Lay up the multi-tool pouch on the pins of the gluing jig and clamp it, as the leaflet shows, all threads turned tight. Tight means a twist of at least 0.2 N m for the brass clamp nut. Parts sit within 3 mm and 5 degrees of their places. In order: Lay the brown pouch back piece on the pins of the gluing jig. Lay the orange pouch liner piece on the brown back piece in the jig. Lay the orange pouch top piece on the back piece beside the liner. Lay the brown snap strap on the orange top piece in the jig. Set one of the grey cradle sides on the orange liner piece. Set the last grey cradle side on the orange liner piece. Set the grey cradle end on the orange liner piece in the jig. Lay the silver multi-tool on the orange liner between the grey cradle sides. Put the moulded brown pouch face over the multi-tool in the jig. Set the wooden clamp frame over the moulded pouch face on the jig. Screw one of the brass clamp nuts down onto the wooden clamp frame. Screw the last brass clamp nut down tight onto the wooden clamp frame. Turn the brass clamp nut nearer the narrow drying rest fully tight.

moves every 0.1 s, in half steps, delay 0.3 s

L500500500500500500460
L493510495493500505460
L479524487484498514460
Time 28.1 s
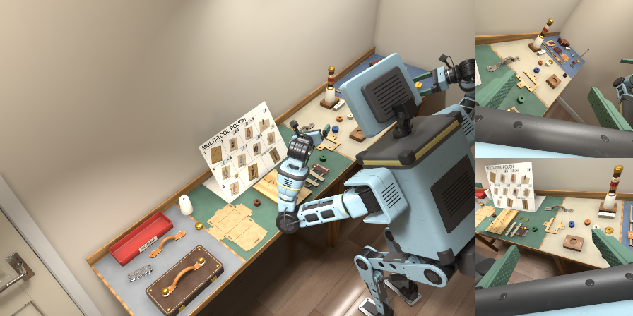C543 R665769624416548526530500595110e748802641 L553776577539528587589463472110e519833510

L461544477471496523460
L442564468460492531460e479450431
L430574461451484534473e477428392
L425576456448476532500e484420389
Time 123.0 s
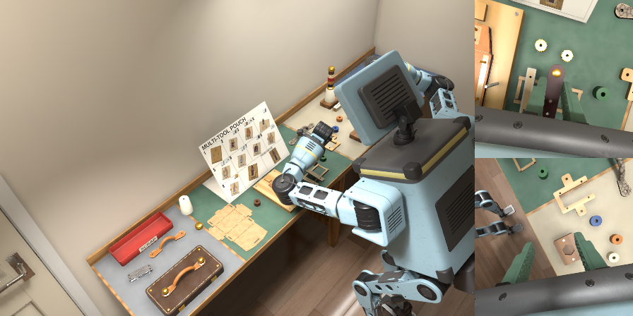C543 R610802638473595483449501586060e696778631 L543833590476594525570499571023e515797512

L403502470
L403506472
L410516475500502500500
L434532482
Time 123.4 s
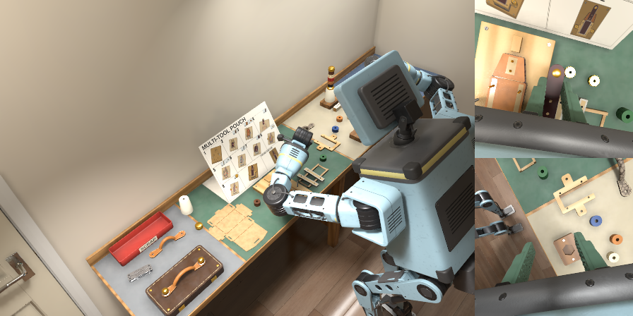C543 R610802638473595483449501586060e696778631 L524833584477594525571498571023e508796501

L461544489
L485546494500500502500
L494536499
L500518500
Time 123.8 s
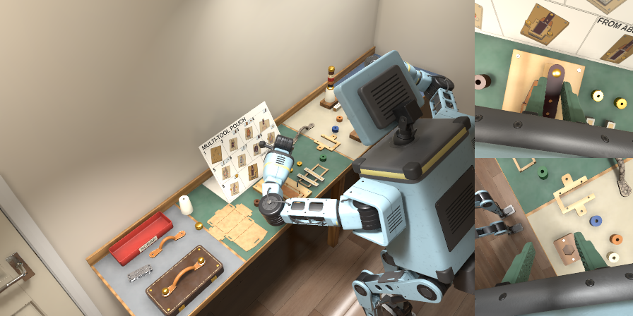C543 R610802638473595483449501586060e696778631 L504838579477594526571498570023e504797490

L500504500
hold
L500500500
hold
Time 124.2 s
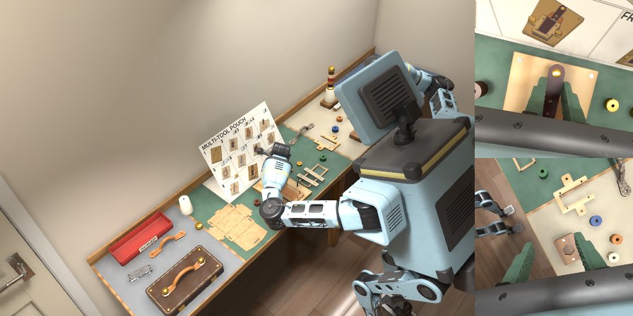C543 R610802638473595483449501586060e696778631 L503845578476594526571499570023e505799489

L502506500
L504510501500502502500
L504512501
L502510500
L500512500
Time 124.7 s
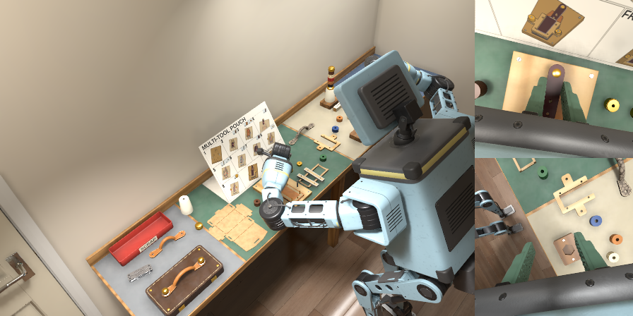C543 R610802638473595483449501586060e696778631 L504846578476594526572499570023e505800489

L500512500
L500512500
L500510500
L500508500
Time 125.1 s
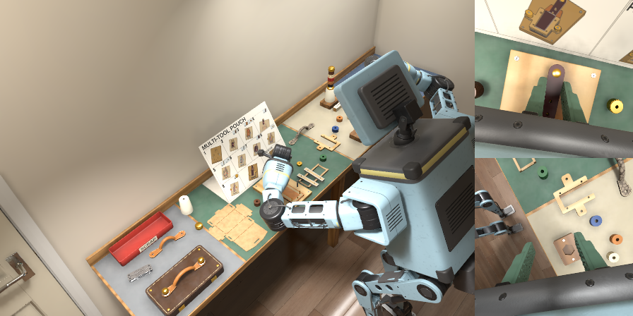C543 R610802638473595483449501586060e696778631 L504848578476594526572500569023e505801489

hold
hold
hold
hold
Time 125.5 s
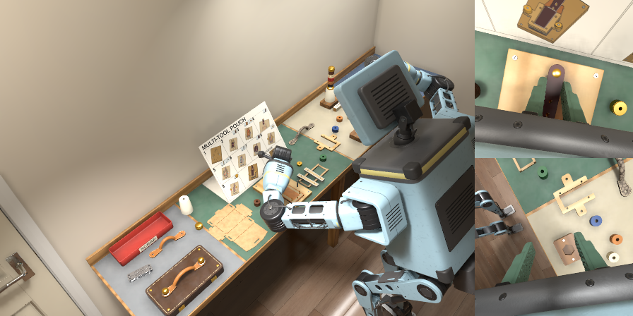C543 R610802638473595483449501586060e696778631 L504850578476593526572500569023e505802489

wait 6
L500500500498500500510
L500500500498500500509
L500500502500500500500
hold
L500494500
L500478500
L502456500e494474503
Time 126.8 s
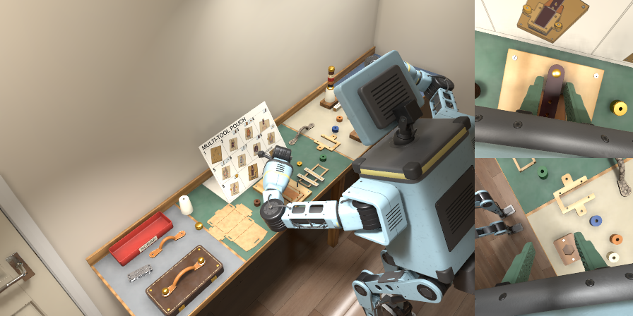C543 R610802638473595483449501586060e696778631 L504850579476594525572500569032e506801489

L508440499
L523436497
L555452493500498498500
L588468493498496498500
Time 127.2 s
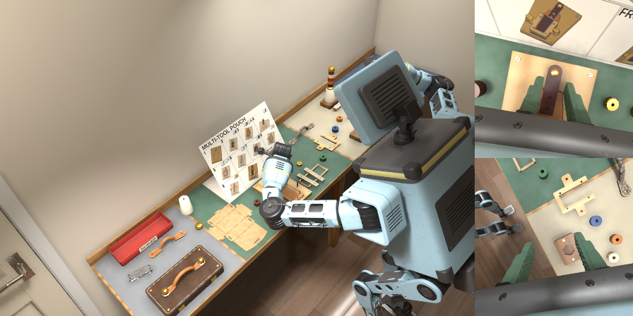C543 R610802638473595483449501586060e696778631 L505841579476594526572500569032e504797490

L604488491
L610498492498498500500
L610504490498498498500
L606508489498498498500e519498545
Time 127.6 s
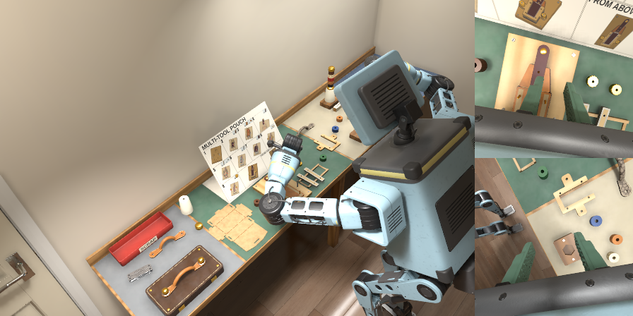C543 R610802638473595483449501586060e696778631 L521834577476594524571500571032e506796494

L598526490498498498500e519494543
L582542492498498498500e524512537
L551548496
L520542499
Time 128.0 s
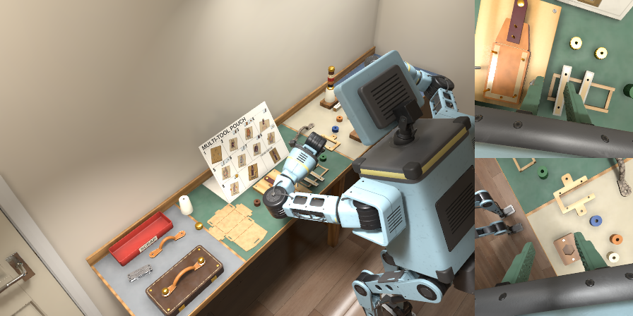C543 R610802638473595483449501586060e696778631 L542835575477594523570500572032e509797501

L504524499
hold
L500500500
hold
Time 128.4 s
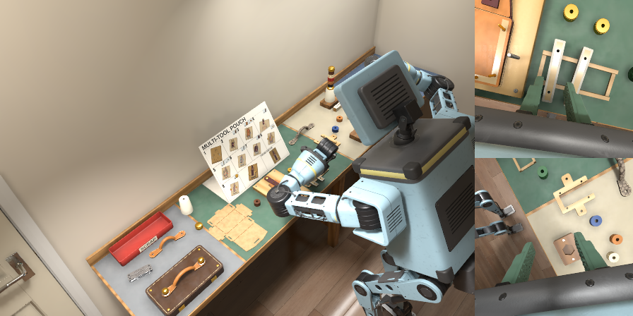C543 R610802638473595483449501586060e696778631 L551844574478595522569500572032e512801506

L500502500500500500496
L498514500
L496526498
L496532498
L498530500
